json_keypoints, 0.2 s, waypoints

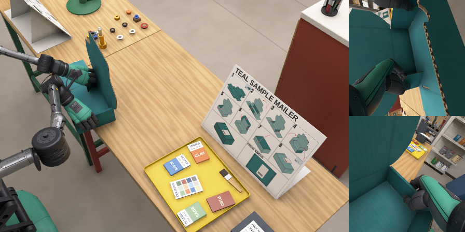R 560 -68 856, 21 2 -98, 18 -98 1, 4, tips 16 46 120, 20 68 126, 3 62 125, -12 58 122, -27 60 109. L 665 118 874, 60 31 -73, -42 91 5, 0, tips 9 -36 124, 19 -50 125, 5 -48 124, -12 -45 121, -27 -48 109. Base. Camera 274 -984 2048, 38 48 -79, 79 -61 0
{"right": {"points": [535.0, -71.2, 972.9, 558.2, -56.6, 855.4, 562.5, -80.2, 855.8], "thumb": [15.9, 45.9, 120.2], "index": [20.1, 67.7, 125.7], "middle": [3.3, 62.0, 124.6], "ring": [-12.3, 57.7, 121.8], "little": [-27.3, 60.0, 109.0]}, "left": {"points": [593.0, 80.6, 962.3, 660.9, 127.5, 874.6, 669.2, 109.4, 873.6], "thumb": [8.9, -35.9, 124.3], "index": [18.9, -49.5, 125.0], "middle": [4.9, -48.4, 123.7], "ring": [-12.1, -45.5, 120.8], "little": [-26.7, -48.3, 109.2]}, "base": [0.0, 0.0, 0.000]}

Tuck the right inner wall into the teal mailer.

{"right": {"points": [538.8, -70.9, 968.7, 561.1, -56.5, 851.2, 564.9, -76.2, 851.3], "thumb": [18.5, 61.4, 112.7], "index": [19.9, 47.7, 119.6], "middle": [4.4, 54.0, 121.4], "ring": [-12.3, 57.5, 121.7], "little": [-27.3, 60.5, 109.0]}, "left": {"points": [593.1, 72.0, 958.3, 659.0, 118.8, 869.0, 667.6, 100.5, 868.0], "thumb": [18.5, -68.2, 109.9], "index": [19.2, -33.8, 117.4], "middle": [5.1, -44.0, 121.6], "ring": [-11.7, -42.8, 119.5], "little": [-27.8, -49.2, 109.7]}, "base": [-0.1, 0.0, 0.000]}
